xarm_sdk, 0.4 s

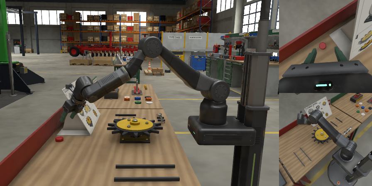R 844 59 129, 50 -29 -82, -50 -87 0, 62. Base. Camera 491 1293 510, -2 -98 -19, -100 2 1
arm.set_servo_cartesian([844.0, 59.4, 129.0, 179.8, -35.0, -29.6])
arm.set_gripper_position(479)
base.move(0.0, 0.0, 0.0)

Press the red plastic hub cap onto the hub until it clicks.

arm.set_servo_cartesian([885.5, 58.4, 65.9, 179.9, -37.4, -25.9])
